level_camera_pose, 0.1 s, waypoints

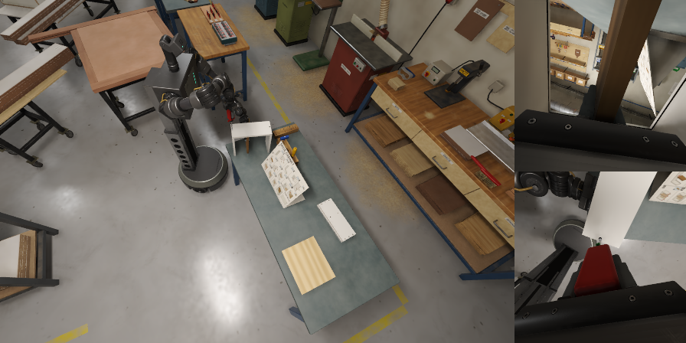R -145 1140 1071, 0 100 0, 67 0 -75, 42. L -32 1439 1080, 14 0 -99, 99 0 14, 16. Base. Camera 1575, 3 88 48, 100 -4 0
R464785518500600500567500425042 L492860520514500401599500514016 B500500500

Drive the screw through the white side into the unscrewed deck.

R464787518499600500564500423032 L492859520514499401599499514000
